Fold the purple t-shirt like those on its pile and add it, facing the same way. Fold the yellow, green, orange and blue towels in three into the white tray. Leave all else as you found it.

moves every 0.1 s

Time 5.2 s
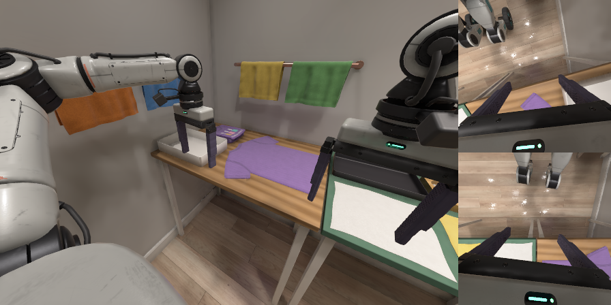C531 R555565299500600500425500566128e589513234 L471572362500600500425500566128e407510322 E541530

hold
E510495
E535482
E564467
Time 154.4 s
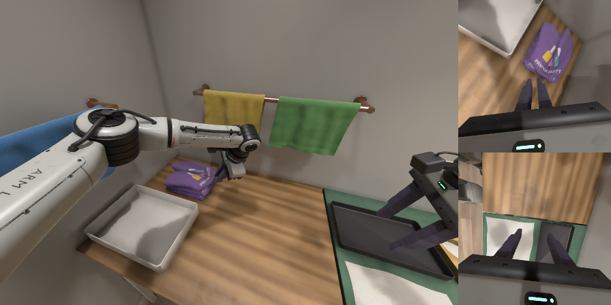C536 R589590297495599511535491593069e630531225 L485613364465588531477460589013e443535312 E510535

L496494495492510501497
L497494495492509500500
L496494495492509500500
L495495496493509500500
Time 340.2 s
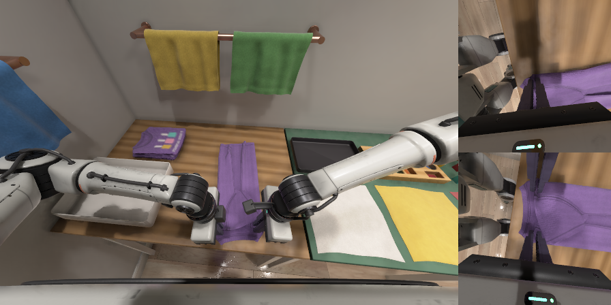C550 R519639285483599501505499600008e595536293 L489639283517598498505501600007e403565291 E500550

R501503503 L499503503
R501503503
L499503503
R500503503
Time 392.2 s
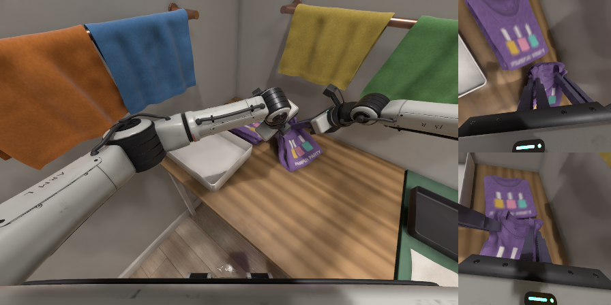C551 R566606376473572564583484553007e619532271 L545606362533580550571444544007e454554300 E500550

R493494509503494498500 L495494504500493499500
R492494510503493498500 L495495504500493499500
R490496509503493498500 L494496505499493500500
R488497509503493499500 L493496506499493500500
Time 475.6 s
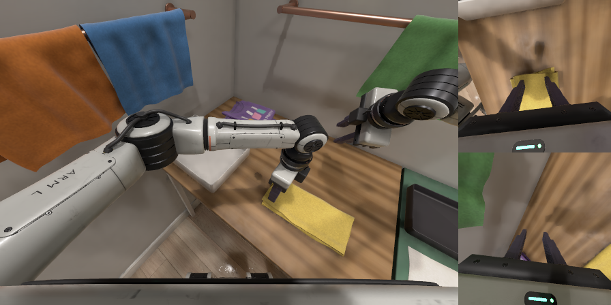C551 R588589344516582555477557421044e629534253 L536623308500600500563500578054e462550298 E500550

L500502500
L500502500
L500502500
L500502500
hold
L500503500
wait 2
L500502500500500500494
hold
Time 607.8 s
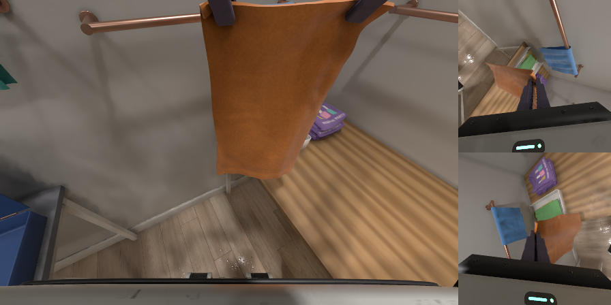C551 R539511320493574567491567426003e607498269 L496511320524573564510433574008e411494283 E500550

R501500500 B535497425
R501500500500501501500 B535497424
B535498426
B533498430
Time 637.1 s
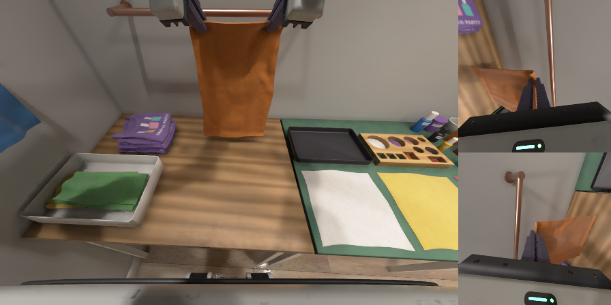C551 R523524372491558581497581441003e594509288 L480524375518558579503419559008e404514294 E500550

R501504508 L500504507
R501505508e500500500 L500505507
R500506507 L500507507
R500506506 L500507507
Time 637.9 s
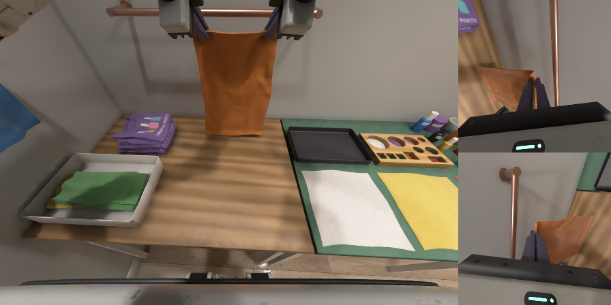C551 R523530378491558581497581442003e593511289 L480530380518558579503419559008e405517295 E500550

R501508502 L500508503
R500508500 L500507501
R499506493 L500506493
R499504486499500500500 L499504485
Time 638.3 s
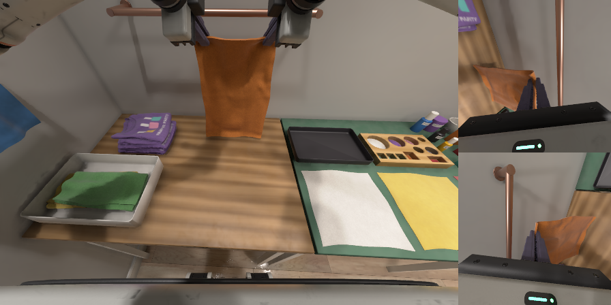C551 R523533378491558581497581442003e594513289 L480533380518558579503419559008e404519295 E500550

R499503481 L498503480499500500500
R499504479 L499504479e491498495
R500504478499500500500 L499505478499500500500e490497494
R499504476 L499505476498500500500
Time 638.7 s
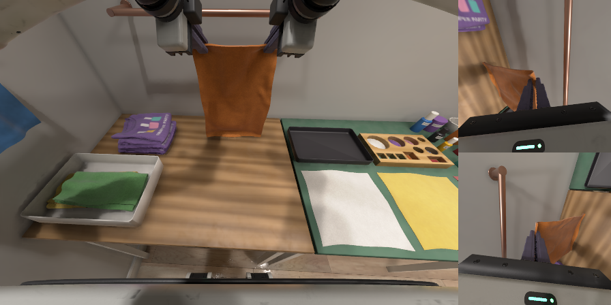C551 R523535368491559580497580441003e597513287 L480535370519559579503420559008e400518293 E500550

R498504475498500500500 L498504475
R499505475498500500500 L498504475498500500500
R499505474497500500500 L499505474497500500500
R499505474497500500500e503494495 L499505474497500500500
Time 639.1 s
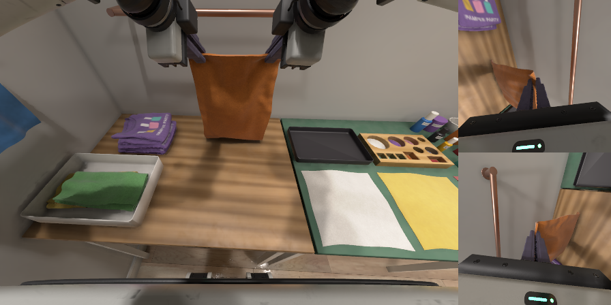C551 R522537357490561578497579438003e600512285 L479537359519561577503421562008e396518291 E500550

R499505474497500500500 L499505474496500501500
R499506474496500500500 L499506474495500501500
R498507475495500500500 L499507475496500500500
R498507477495500500500 L498507477496500500500
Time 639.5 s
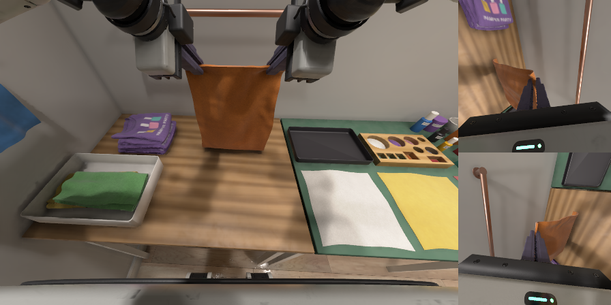C551 R522540345490566575496575434003e601510284 L478540347519565573504425566008e394518289 E500550

R498508479495500500500 L499509479495500501500
R500510481495500500500 L500510481495500501500
R500512484495500500500 L500511484495500500500
R499511486496500501500 L499511486495500500500
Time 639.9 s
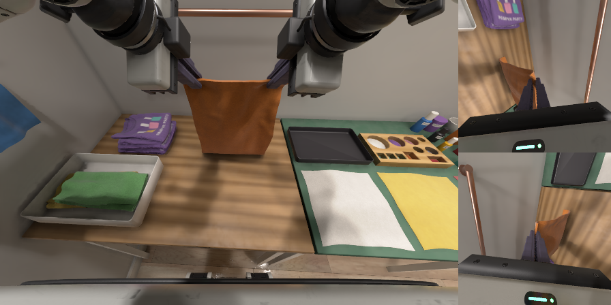C551 R521544337490570570496570429003e601511283 L478544339518570569504430571008e394518289 E500550

R499507492497500500500 L499507492
hold
R500500500499500500500 L500500500
Le500497499
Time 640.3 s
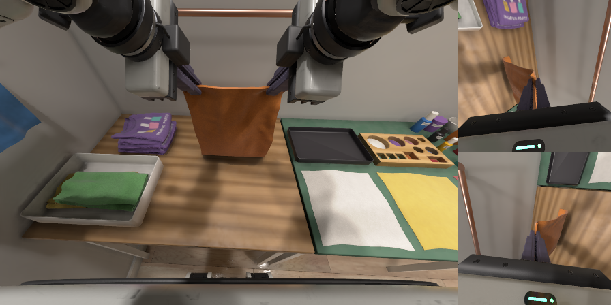C551 R521546335490572568496568427003e601511283 L478546337518572567504432573008e394518289 E500550

hold
hold
hold
hold
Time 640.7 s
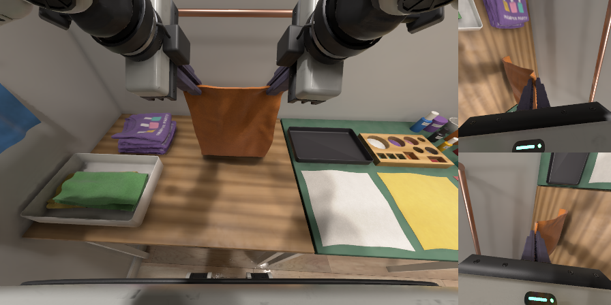C551 R521546335490572568496568427003e601511283 L478546337518572567504432573008e394517289 E500550

hold
hold
hold
hold
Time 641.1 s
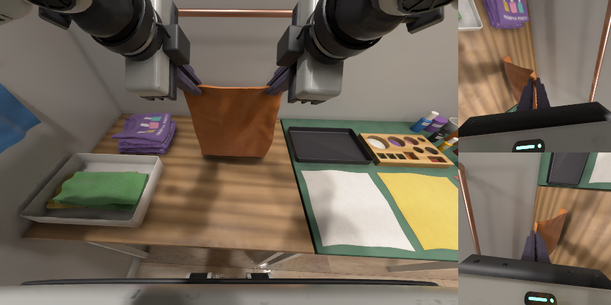C551 R521546335490572568496568427003e601511283 L478546337518572567504432573008e394517289 E500550

hold
hold
hold
R500505497498500500500 L500505497498500500500
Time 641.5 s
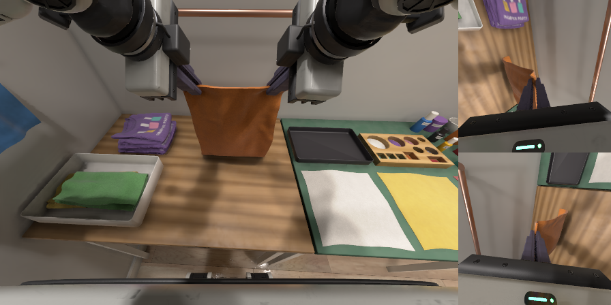C551 R521546335490572568496568427003e601511283 L478546337518572567504432573008e394517289 E500550

R500511493497500500500 L500511493497500500500
R499514492497500500500 L499514492497500500500
R499514492496500500500e501501500 L499514491497500500500
R499514490496500501500 L500514491496500500500
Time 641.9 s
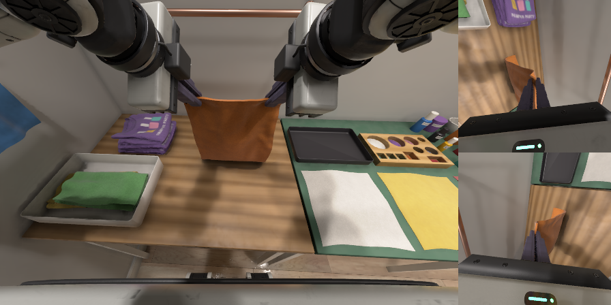C551 R521552331490576564496564424003e602512284 L478552333518576563504435576008e393519289 E500550

R500514490496500501500 L500514490496500501500
R500515489495500500500 L500515489496500501500
R500515488495500500500 L499515488496500500500
R499515487495500500500 L499515488495499500500
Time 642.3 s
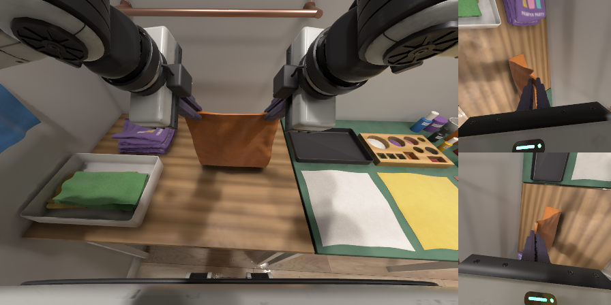C551 R521558326489579560495560420003e602514284 L477558328517579559505440580008e392522289 E500550

R499515487495500500500 L500515487494500501500
R499515486494500500500 L500515485494500501500
R499515485494500500500 L499515485495500500500
R499515484494500500500 L499515484495500500500
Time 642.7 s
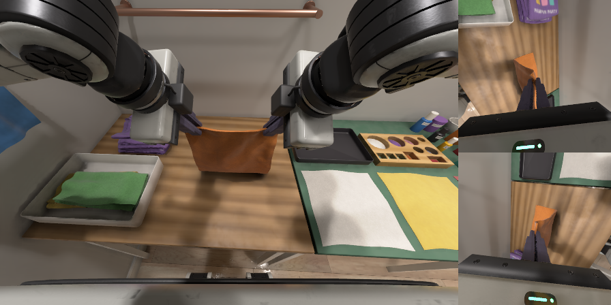C551 R520565319489584553495553415003e602516285 L477565321517584551505447585008e393524290 E500550

R499515483494500500500 L499514484494500501500
R499514483493500500500 L499514484494500501500e501500500
R499515483493500499500 L499515483494500501500
R499515483494500500500 L499515483494500501500
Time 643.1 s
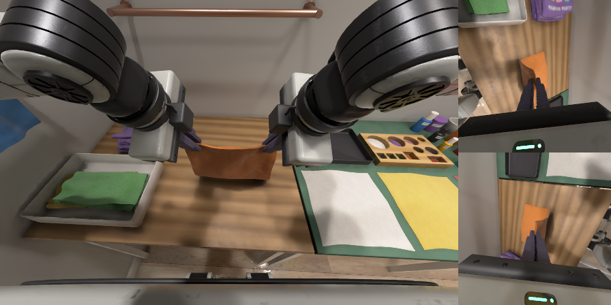C551 R519572312490589544495544410003e601518286 L477572314515589544505455589008e392525290 E500550

R499515484494501500500 L499516483494499501500
R500516484494500500500 L500516484494499500500
R500516485494500500500 L499516485494500500500
R499516486494500500500e501503501 L499516485494500501500
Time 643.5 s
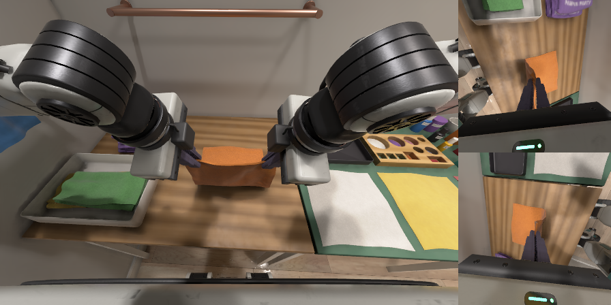C551 R519579305490592537495536407003e601521287 L476579307514592536505463593008e393528290 E500550

R499516486494500500500e499505502 L499515486494500501500
R499515486494500500500e501506502 L499515486494500500500
R499515486494500500500e500507502 L499516487495500500500
R499515487495500500500 L500515488495500500500
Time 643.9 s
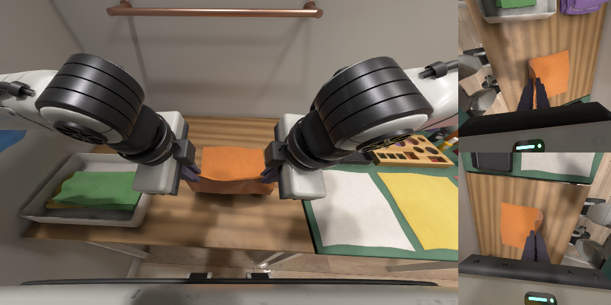C551 R519585299490595530495529404003e600523288 L476585301514595529505471595008e393531291 E500550

R500515488495500501500 L500514488495500500500
R500515488495500501500 L500514488495500500500
R499514488495500500500 L500514488495500500500
R499513489495500500500 L499514489496500500500
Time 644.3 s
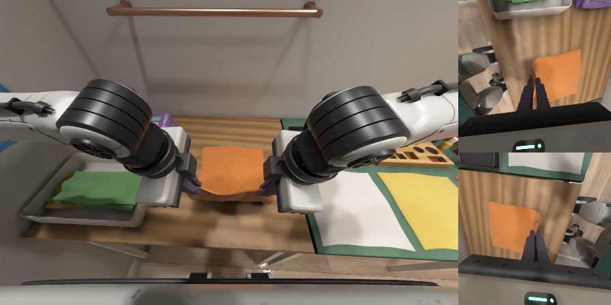C551 R519592293489597522495521402003e600527289 L476592295514597520505479598008e393535291 E500550

R499512491496500500500 L499513491496500500500
R500512491496500500500 L500512491496500500500
R500511492496500500500 L500510492497500501500
R500506495 L499506495498500501500
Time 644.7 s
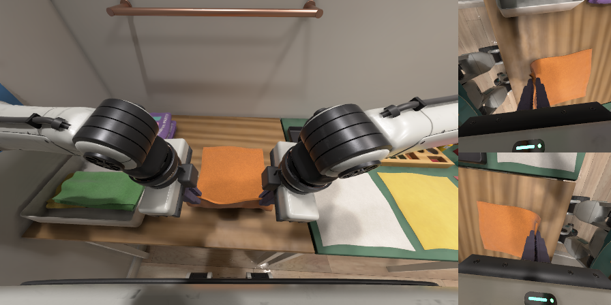C551 R518597290489598516494516401003e600530289 L475597292513598516505484599008e393538291 E500550

R500502498
hold
hold
hold
R500504501497500501500 L500505501498500500500
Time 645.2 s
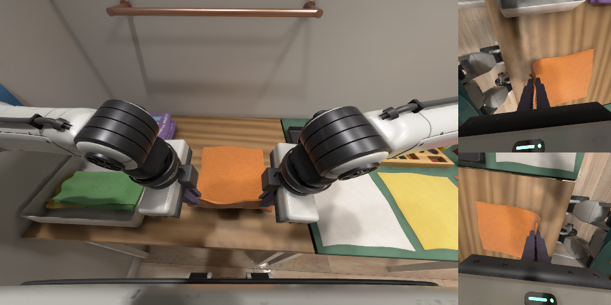C551 R518598289489598516495515401003e600531289 L475597292513598515505485599008e393538291 E500550

R500509501495500501500 L500510501495500500500
R500511502494500500500 L500511502494500500500
R500511503493500500500 L500510503493500500500
R500510505493500501500 L501509504493500500500
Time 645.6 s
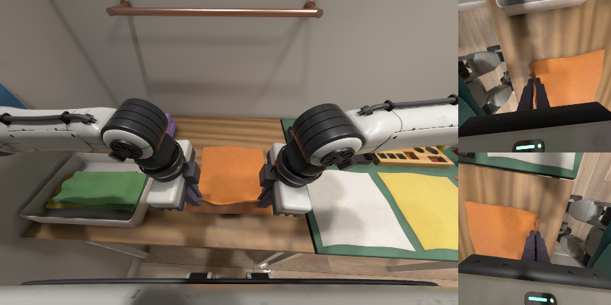C551 R518602291488599506494505400003e601534289 L475602293512599504505495600008e392541290 E500550

R501509506493500501500 L501509506493500500500
R501507509492500500500 L501508509493500500500
R500506512492500500500 L500507512492500500500
R500507515492500501500 L500506515492501500500
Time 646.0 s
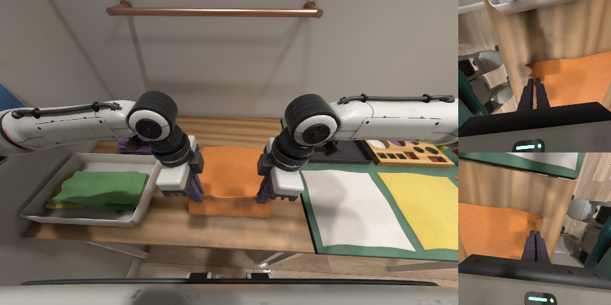C551 R519606295487599494495493400003e602537289 L476606297512599492505507600007e393544291 E500550

R501507517492500501500 L501506517492500501500
R501506517492500500500 L501507517492500501500
R501507516492500500500 L501508516492500500500
R501508515493500500500e492503505 L500508515493500500500e509501505
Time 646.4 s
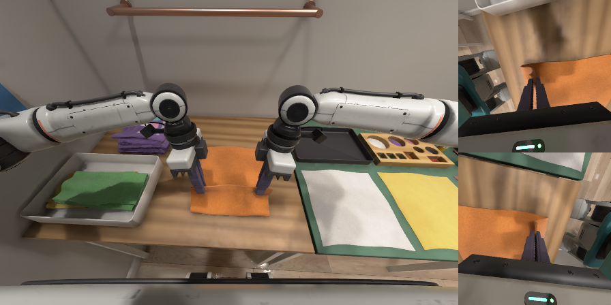C551 R519609302487597481495480402003e599540290 L476609304511597479506520598007e397546293 E500550

R501509515493500500500 L501508515493500501500
R501508515493500501500 L501508515494500501500
R501509514493500501500 L501509515494500500500
R500509514494501500500 L501509514493500500500
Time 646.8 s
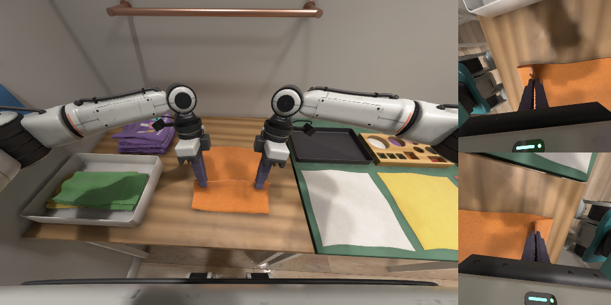C551 R519613309486594470495469405003e595543292 L476613311510594469506531595004e403548296 E500550

R500510513494500500500 L501510513494499500500
R501509513494500500500 L500510512495500500500
R501509512495500500500 L500509511496500501500
R500509510496500500500 L501509511496500501500
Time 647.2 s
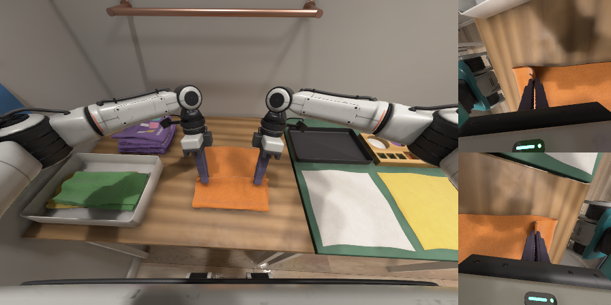C551 R520617315486591462495461408003e590546295 L477617316510591461505539592004e409551298 E500550

R500509509496500500500 L501509510496500500500
R501509509497500500500 L500509509497500500500
R501508507497500500500 L500508508498500500500
R501505504 L500505504
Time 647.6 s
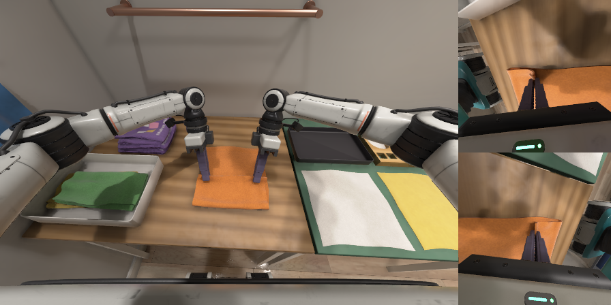C551 R520621318485589458495457410003e585549297 L477620320510589456505543590004e415553299 E500550

hold
L500500500500500500500
hold
hold
R500500500500500500522 L500500500500500500520
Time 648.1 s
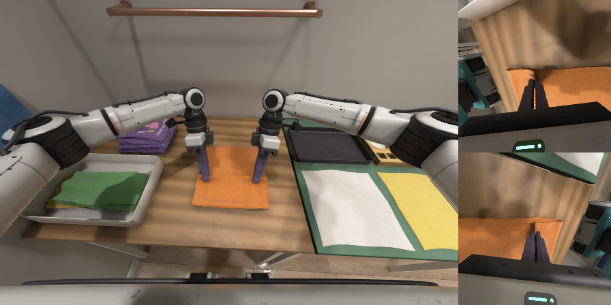C551 R520621318486589458495457410003e585549297 L477621320510589456505544590004e415553299 E500550

hold
hold
hold
hold
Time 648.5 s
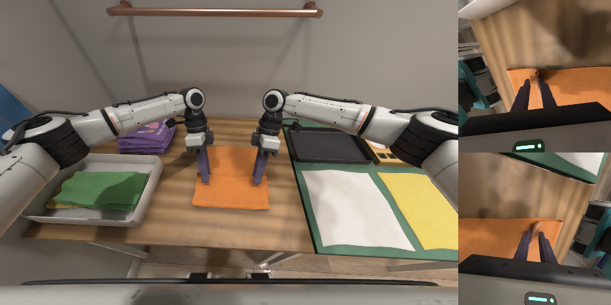C551 R520621318486590458495457410025e585549297 L477621320510589456505544590024e415553299 E500550

hold
R499500500499500500515 L500500500500500500515
hold
R500500500501500500500
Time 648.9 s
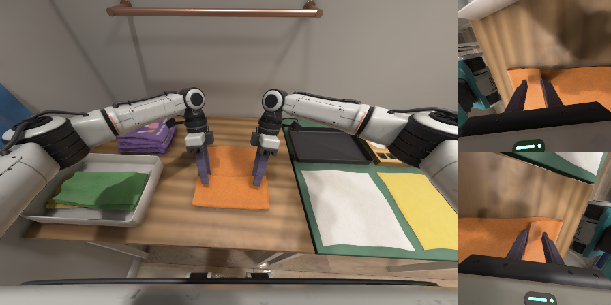C551 R520621318486589457495456410040e584549297 L477621320510589456505544590039e415553299 E500550

R501499500503500500500 L500499500502500500500
R501498500505500500500 L500498500505500500500
R500498501506500500500 L500498500506500500500
R500499501506500500500 L499499501507500500500
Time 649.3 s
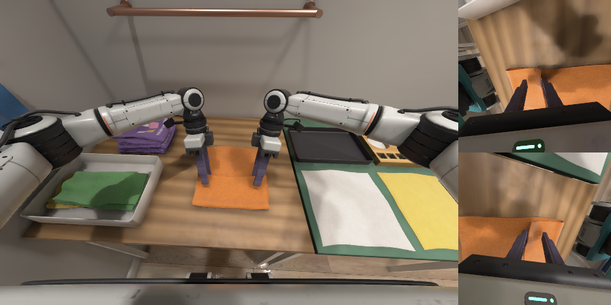C551 R520620318486592464495463407040e587548296 L477620320510592463505537593039e412552299 E500550

R501499500506500500500e509493497 L499500500507500500500
R501499500507500500500 L499500500507500500500
R501500501507500499500 L499500500507500500500
R501501501507500499500 L499500501507500500500
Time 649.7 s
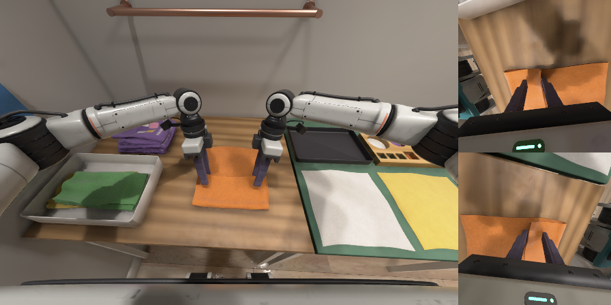C551 R520620318487596474495474404040e591546294 L476620320510596473505526596039e408551297 E500550

R502501503508500499500 L499501503507500500500
R502502504508500499500 L499502505508500500500
R501502506508500499500 L499502507508500500500e493494498
R501501508507500499500 L499501508507500500500
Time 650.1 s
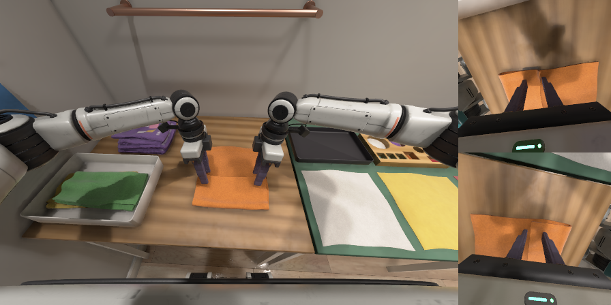C551 R521621321488598487494486401040e594545293 L476621323510598485505514599039e404550296 E500550

R502501509505500499500 L499500510505500500500
R502501511504500499500 L500501511504500501500
R501500514503500499500 L500501514503500501500
R501500516502500499500 L500500515502500500500
